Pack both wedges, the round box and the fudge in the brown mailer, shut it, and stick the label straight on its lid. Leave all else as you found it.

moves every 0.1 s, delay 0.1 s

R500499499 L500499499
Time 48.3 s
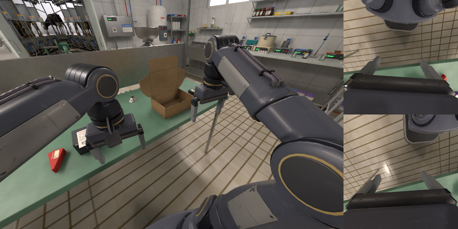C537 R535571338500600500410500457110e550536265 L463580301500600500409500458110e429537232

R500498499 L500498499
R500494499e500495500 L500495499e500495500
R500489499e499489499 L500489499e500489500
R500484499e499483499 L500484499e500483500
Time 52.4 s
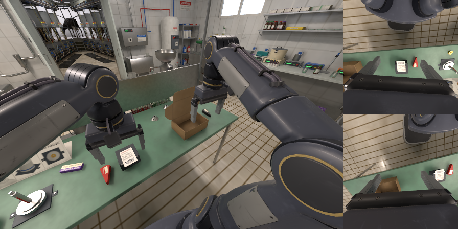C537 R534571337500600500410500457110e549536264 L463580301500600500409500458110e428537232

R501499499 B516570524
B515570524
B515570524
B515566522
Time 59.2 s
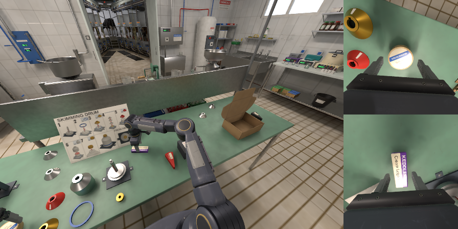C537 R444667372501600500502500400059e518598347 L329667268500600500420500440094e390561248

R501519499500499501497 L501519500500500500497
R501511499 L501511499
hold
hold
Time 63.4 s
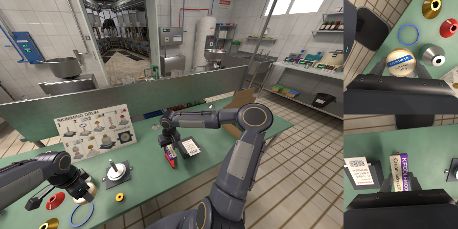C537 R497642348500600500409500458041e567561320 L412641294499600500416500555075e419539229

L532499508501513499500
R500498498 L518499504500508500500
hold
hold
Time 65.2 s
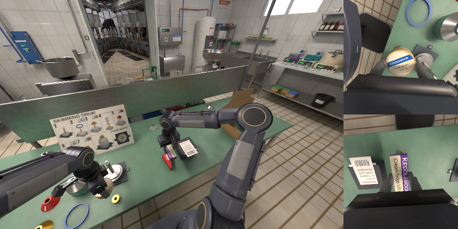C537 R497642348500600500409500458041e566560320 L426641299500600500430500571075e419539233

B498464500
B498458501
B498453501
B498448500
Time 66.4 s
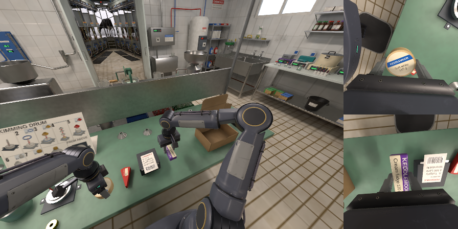C537 R497642348500600500409500458041e564560319 L426641299500600500430500571075e417539232

B496424501
B496422501
B496422500
B496421500
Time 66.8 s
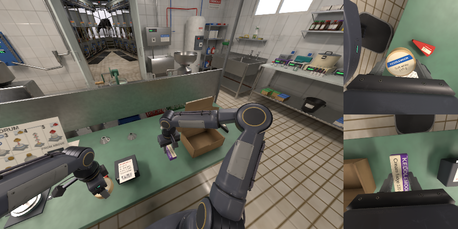C537 R497642348500600500409500458041e563561319 L426641299500600500430500571075e417539232

B496423500
B496424501
B496425501
B496427501
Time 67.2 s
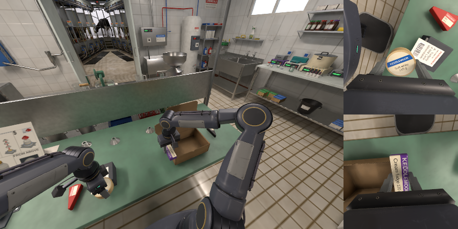C537 R497642348500600500409500458041e563561319 L426641299500600500430500571075e417539232

B497430500
B497432500
B497436500
B497439501
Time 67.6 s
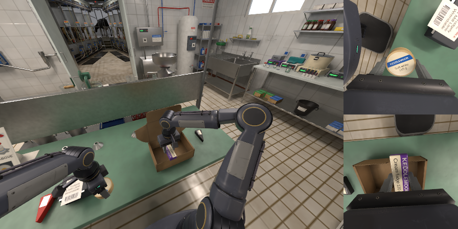C537 R497642348500600500409500458041e563561319 L426641298499600500430500571075e417539232

B497443501
B497447500
B497452500
B498457500
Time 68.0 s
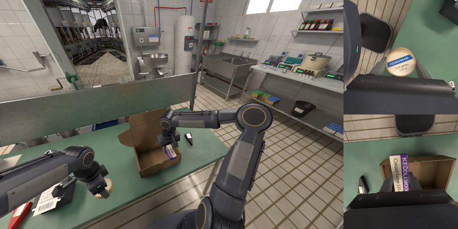C537 R497642348500600500409500458041e564561319 L426641298499600500430500571075e417539232

B498461500
B498467500
B498473501
B499478500
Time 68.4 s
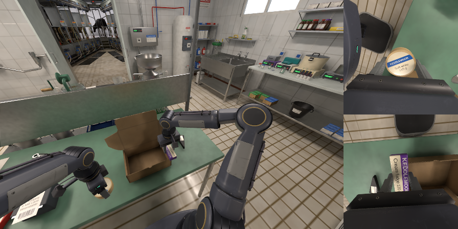C537 R497642348500600500409500458041e565561320 L426641298499600500430500571075e418539232

B500484500
B500490500
hold
hold
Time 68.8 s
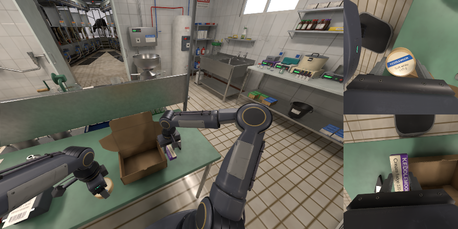C537 R497642348500600500409500458041e566561320 L426641298499600500430500571075e420539233

hold
hold
hold
R488499504 L504499512500503500500
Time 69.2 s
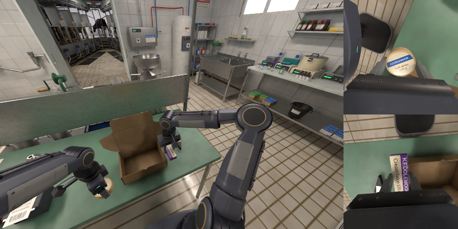C537 R497642348500600500409500458041e567561320 L426641299500600500430500571075e420539233

R475499509 L509500527500507500500
R461500515 L513501543500510500500
R454501517500501500500 L515502551500512500500
R453508516 L517501555501513500500
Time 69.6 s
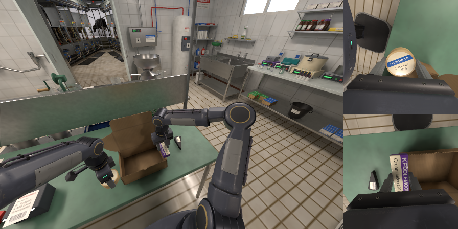C537 R485642353500600500409500458041e560564327 L430641311500600499437500578075e421540243

R460517514e464524526 L517502554501513500500
R476529508e476524521 L517504552501513500500
R490538503e488521515 L515510548500512499500
R498543500e493520513 L511524534501509499500
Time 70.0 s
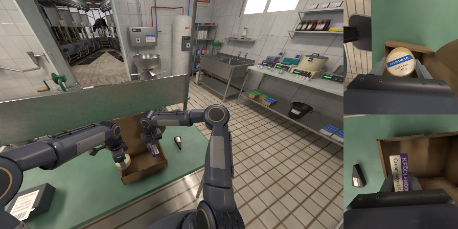C537 R472651357500600500409500459041e546573337 L437643334500600500453500588075e424547262

R500542499e495520512 L506538519501505500500
R500535498e496518510 L502544506
R500527498 L500545501
R501520499 L499538498
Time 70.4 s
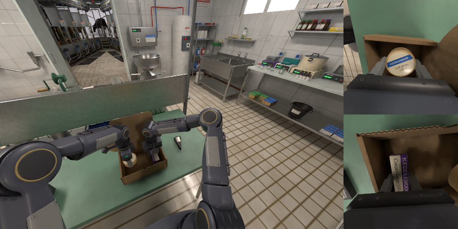C537 R471668357500600500409500459041e543581342 L439659341500600500459500591075e426556276

R500516499500500500509 L500530498
R501509499 L500522498
R500502499 L500518499500500500509
L500510499
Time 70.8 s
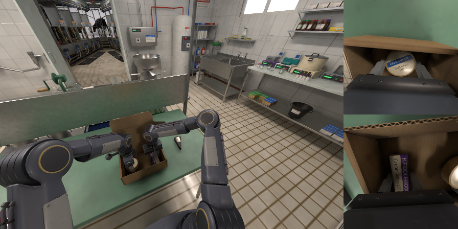C537 R471674358500600500409500459050e542584344 L439671341500600500459500591075e426561282

hold
hold
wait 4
R500497499
R500487499 L500500499
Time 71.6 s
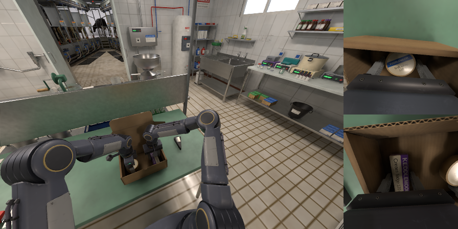C537 R471673358500600500409500459050e542584344 L439673341500600500459500591084e426562283

R500475499 L500498499
R500464499 L500486499
R500458499e505484491 L500472499
R502455500e507484490 L500460499
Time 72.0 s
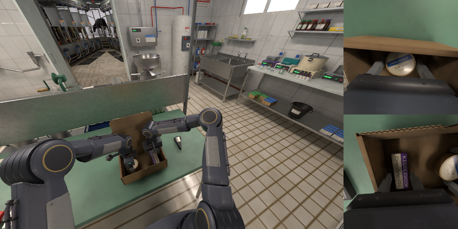C537 R472665358500600500409500459050e544579341 L439671341500600500459500591084e426562282

R508457502500501500504e509484489 L499456498
R522467507500502500500e518485488 L494454496500498500500
R536480512500504500507e527488487 L486459492500495500497
R546491516500505500500e532491487 L472471485501491500500
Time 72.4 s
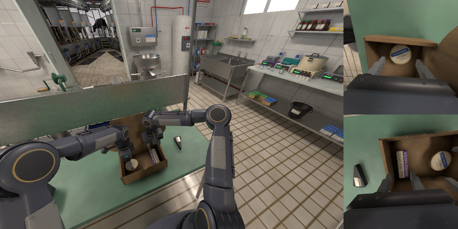C537 R475648359500600500409500460050e549572336 L438654341500600500458500591084e426555275

R549497517500505500504e532494486 L458486478501487499500
R550499517500505499500e530496486 L450495475502485499497
R550500518500505499503e528497486 L448499474502484499497
R548501522500505500500e524500489 L449499474502484499497
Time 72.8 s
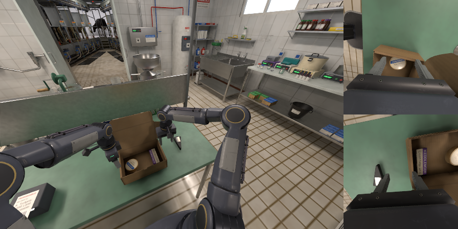C537 R495646366500600500406500466061e562569330 L423646333501600502444499583079e419549263

R543504526500506500500e518504495 L449500474501484500497
R532509534500507500500e508513506 L448501474501483500497
R519514540500506499500e498521517 L448502474501483499497
R505515536500504499500 L449502475501484499497
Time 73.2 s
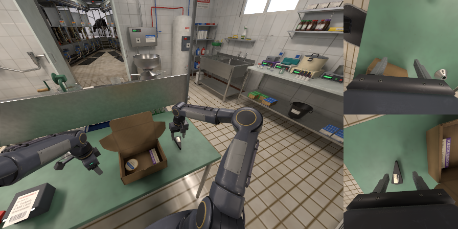C537 R512648378499600500403499475064e570571328 L402646323501600504426498567073e413547254

R498512527501503499500 L448501475502484500497
R496506514501502500500 L449502474502484500497
L449503473502484500496
L449504474501484499500
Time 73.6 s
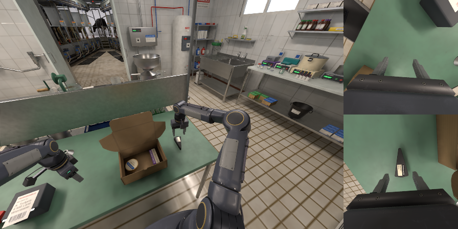C537 R513653390500600500402500479064e567578334 L381647313501600507412497548067e408547247

L449503475501484499500
L449503475501484500500
L449503474502484500500
L450503475502485500500
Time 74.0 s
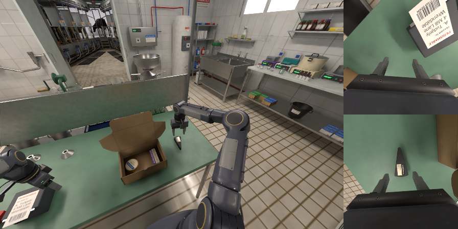C537 R513653390500600500402500479064e567578335 L359649302500600509404498526065e402550245

L449503475502484500500
L449504475501484500500
L449504474501484499500
L450503475502484499500
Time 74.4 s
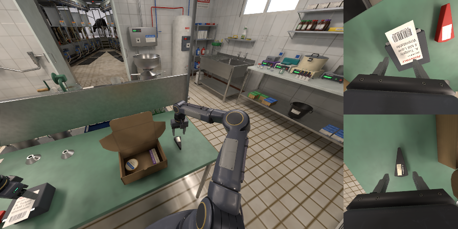C537 R513653390500600500402500479064e567578335 L338650292498599511400498504065e395555245

L448503474502484500500
L450503475502484500500
L452503476501485500500
L460502480501487500500
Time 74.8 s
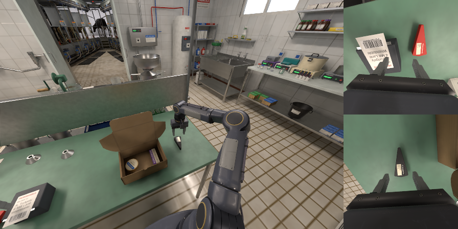C537 R513653390500600500402500479064e567578335 L317652282497599512402500481065e385564245

L470501485501490500500
L484500491
hold
L500499500
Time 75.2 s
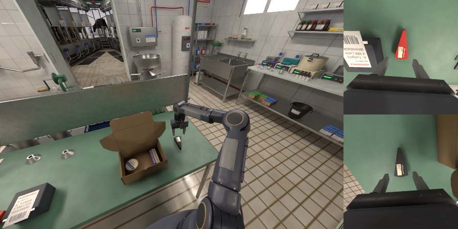C537 R513653390500600500402500479064e567578335 L304653275496599513406501467065e378573244

L501499500
R501501499 L501501499
R501510499 L501510499
R501520499500501500503 L500520499
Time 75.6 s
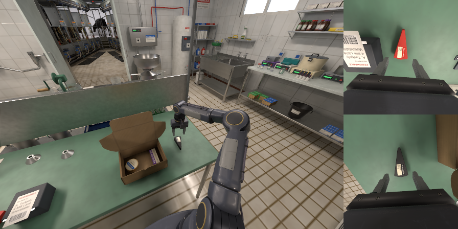C537 R513653390500600500402500479064e567578335 L304653275496599513406500467065e378574244

R501528499 L500528499
R501531499e501516508 L500530499
R502529499e502516508 L500528499
R501526499e501514507 L500525499
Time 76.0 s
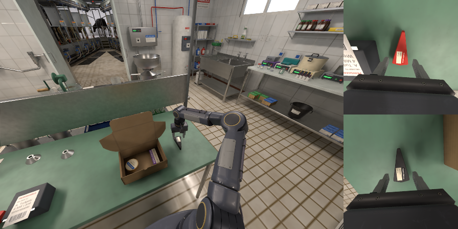C537 R514664390500600500402500480066e567582337 L303664275496599513406500467065e376578245

R501523499e499512506 L500523499
R501519499e499511505 L501519499
R501511499 L501511500
hold
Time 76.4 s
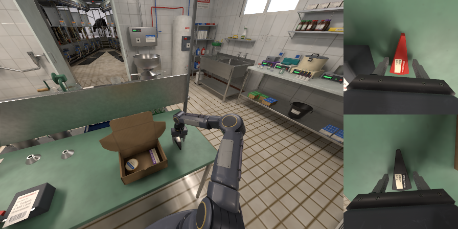C537 R514673390500600500402500480067e567587339 L303673275496599513406500467065e374582246

L501499499
R501499500500500500497 L501499499500501501497
hold
L501499500500500500500
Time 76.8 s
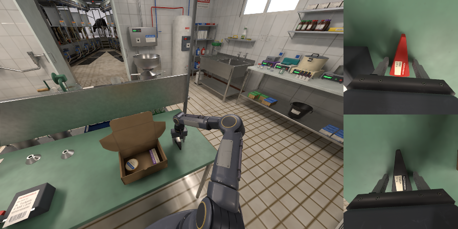C537 R514675390500600500402500480067e567587340 L303675275496599513405500467065e373583246

L501498499500500500497
R500500499501500500497
L500499499500500500497
R501499499500500500497
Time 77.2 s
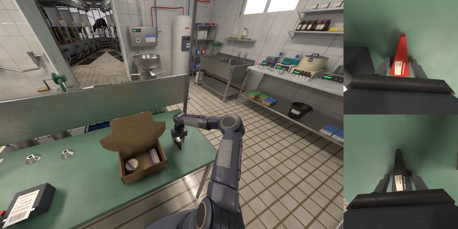C537 R514675390500600500402500480061e567587340 L303675275495599513405500468059e374582246

L501499499500500500497
R501499500500500500497 L501499499
L501499500500500500497
R501500499500500500497
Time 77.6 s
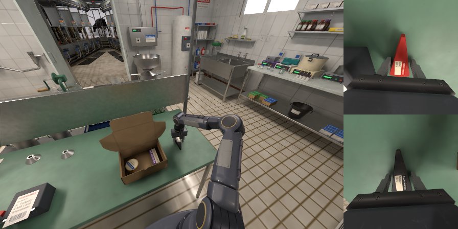C537 R514675390500600500402500480055e567587340 L303675275495599513405500468053e373582246

L501499499500500500497
R501499499500500500497
L501499499501500500497
R500499500500500501497
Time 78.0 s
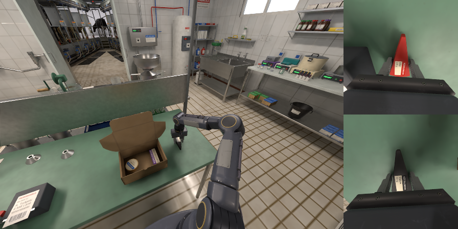C537 R514675390500600500402500480049e567587340 L303675275496599513405500468047e373583246

L501499500500500500497
R501500499500500500497
hold
R501498499500500500497 L500497499
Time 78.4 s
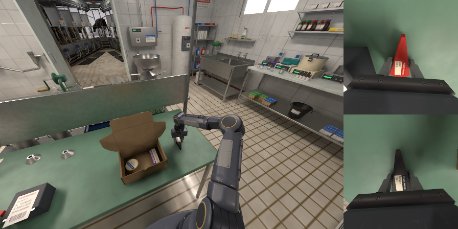C537 R514675390500600500402500480045e567587340 L303675275496599513405500468046e373583246

R501490499 L500489499
R501479499 L501479499e505491502
R500469499 L501469499e508487502
R501464500 L501463500
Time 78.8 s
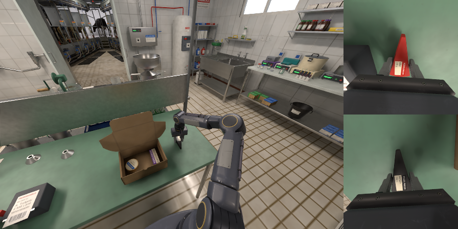C537 R514671390500600500402500480045e567585338 L303671275496599513405500468046e374581246

R501463500 L501461499
R501462499 L501462500
R500468499e499490494 L501468499
R500475499 L501475499
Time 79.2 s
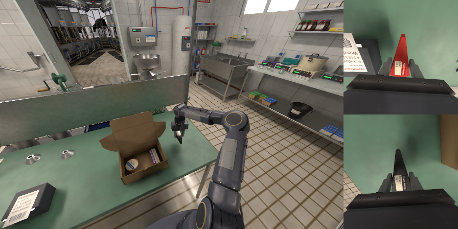C537 R514656390500600500402500480045e567578335 L303656275496599513405500468046e378575245

R501486499 L501485499
hold
hold
hold
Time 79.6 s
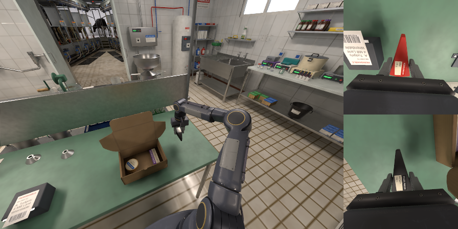C537 R514649390500600500402500480045e567576334 L303649275496599513405500468046e379573245

hold
hold
hold
L502499499
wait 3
R501494488500499500500 L508498503
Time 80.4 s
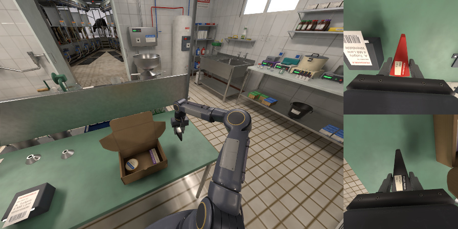C537 R514650390500600500402500480045e567576334 L303649275496599513405500468046e379573245

R500489474500498500500 L516497507
R493484462500496500500 L523496510
R483484457500495500500e502481484 L524497510500499500500
R469487459500495500500e493487493 L528497513
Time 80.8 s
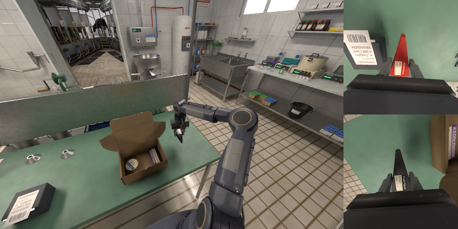C537 R513646381500600500403500477045e569570329 L308649278496599513405500468046e382568245

R459492467500495500500e484495504 L530497514
R451495473500495500500e475500512 L533496516
R449498477500495500500e470504516 L533496515500499500500
R449499478500495501500e467507517 L533496514
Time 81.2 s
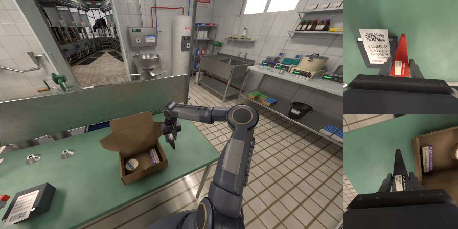C537 R497642367500600500405501470045e563567329 L320648284495599513406500467046e389561245

R448499479500495501500 L533496514
R448499479500495500500 L532496515
R450500480500496500500 L531496515
R454507481500496501500e461512512 L532497515500499500500
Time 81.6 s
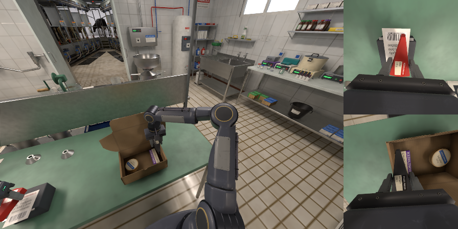C537 R475642358500600500407501464045e548569335 L333647290495599513406500466046e396554245

R458516483500496501500e464516512 L533496515
R475529489e475518512 L533496514
R488538494e485519511 L533496515500500499500
R499543499 L533496515500499499500
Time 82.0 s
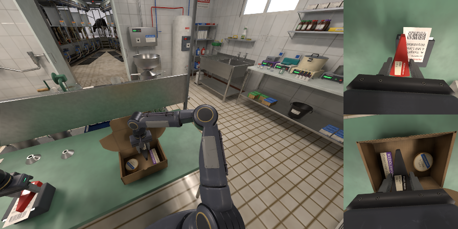C537 R459649352500600500409500459045e535575339 L347646296495599513406500465046e403550245

R501542500 L532496515
R502535499 L532496514
R501527499 L532497514
R501521500 L533496515
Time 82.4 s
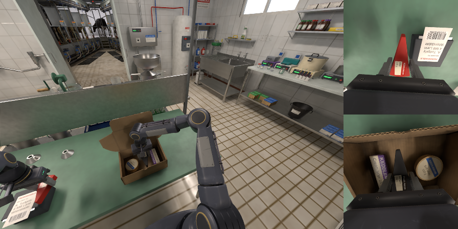C537 R458666351500600500409500459045e531582343 L359645303495599513407500464046e408547245

R501516500500499500509e498512505 L532496515500499500500
R501509499 L532496514
R501503499500500500500 L533497515
L533496515
